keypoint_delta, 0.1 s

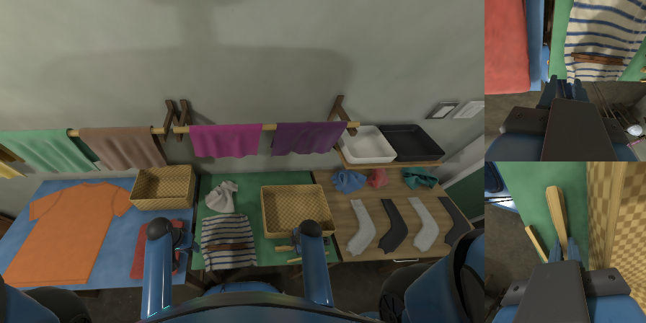R 240 889 217, 0 100 -1, -5 1 100, 14. L -201 803 188, 26 97 -3, 96 -26 6, 33. Base. Head -3 52. Camera 1684, 0 78 62, 100 0 0

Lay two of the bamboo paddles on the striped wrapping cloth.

R498481499497501506497500497 B500500500
